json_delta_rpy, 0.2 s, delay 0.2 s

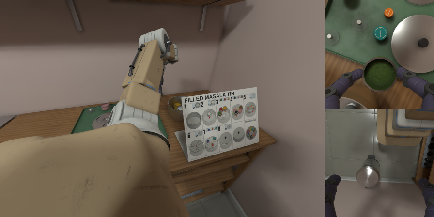R 273 -212 125, 0 0 -100, 0 100 0, 126, tips 0 -74 146, 0 74 147. L 157 701 148, -25 -11 -96, -41 91 0, 52, tips 0 35 146, 0 -34 147. Base. Head 75 35. Camera 46 87 501, 22 78 -58, 96 -27 0

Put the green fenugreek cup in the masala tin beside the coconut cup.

{"left": {"position": {"x": 41.1, "y": -18.2, "z": 0.2}, "rotation": {"roll": -0.3, "pitch": 0.3, "yaw": 2.1}, "grip": 0.30}}
